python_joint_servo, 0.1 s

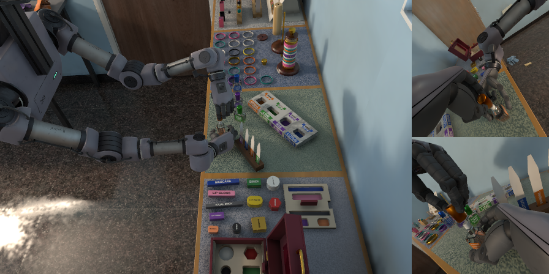R joints 39 -12 43 61 -52 -9, 642 74 47, -16 89 -42, 98 18 0, 49, tips 15 15 124, 23 78 126, 5 79 125, -11 40 66, -27 38 59. L joints 48 -8 62 35 -94 -65, 643 79 134, 2 -9 -100, -21 97 -9, 12, tips 14 -31 124, 22 -62 126, 5 -55 125, -11 -53 122, -30 -54 110. Torso joints 461. Base. Camera 728 -820 1083, -11 63 -77, 99 4 -11
right.servo_j([0.683, -0.205, 0.754, 1.068, -0.902, -0.156])
right.gripper.move(0.049)
right.move_thumb(0.015, 0.015, 0.124)
right.move_index(0.023, 0.078, 0.126)
right.move_middle(0.005, 0.079, 0.125)
right.move_ring(-0.011, 0.040, 0.066)
right.move_little(-0.027, 0.038, 0.059)
left.servo_j([0.839, -0.134, 1.083, 0.607, -1.647, -1.130])
left.gripper.move(0.012)
left.move_thumb(0.014, -0.031, 0.124)
left.move_index(0.022, -0.062, 0.126)
left.move_middle(0.005, -0.055, 0.125)
left.move_ring(-0.011, -0.053, 0.122)
left.move_little(-0.030, -0.054, 0.110)
torso.move(0.461)
base.move(0.000, 0.000, 0.000)

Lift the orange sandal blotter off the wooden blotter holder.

right.servo_j([0.683, -0.205, 0.755, 1.067, -0.902, -0.155])
right.move_index(0.023, 0.079, 0.125)
left.servo_j([0.845, -0.135, 1.099, 0.609, -1.666, -1.116])
left.gripper.move(0.000)
left.move_thumb(0.017, -0.048, 0.119)
left.move_index(0.021, -0.049, 0.122)
left.move_middle(0.005, -0.052, 0.123)
left.move_ring(-0.012, -0.053, 0.122)
